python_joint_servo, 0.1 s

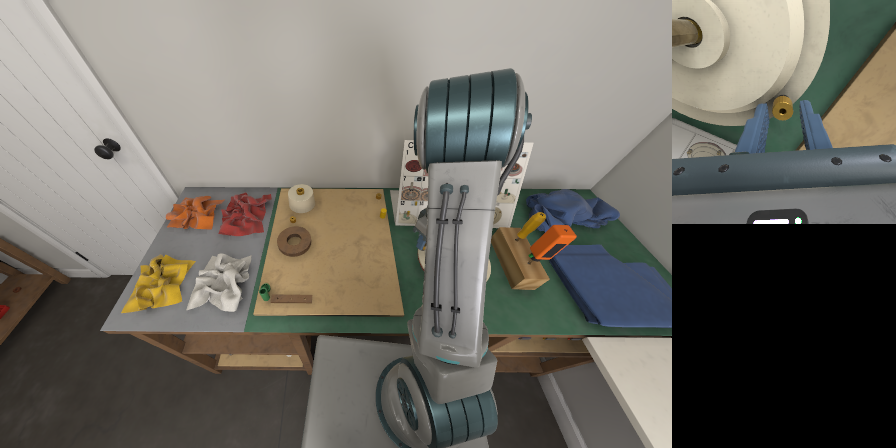R joints -18 29 -33 122 26 36 107, 472 -69 91, 0 0 -100, -64 77 0, 32. Torso joints 529. Base. Camera 0 159 716, 64 7 -77, 10 -99 0
arm.servo_j([-0.310, 0.505, -0.573, 2.125, 0.460, 0.635, 1.862])
arm.gripper.move(0.032)
torso.move(0.529)
base.move(0.000, 0.000, 0.000)

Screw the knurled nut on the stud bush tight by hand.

arm.servo_j([-0.312, 0.506, -0.573, 2.125, 0.459, 0.635, 1.864])
arm.gripper.move(0.036)
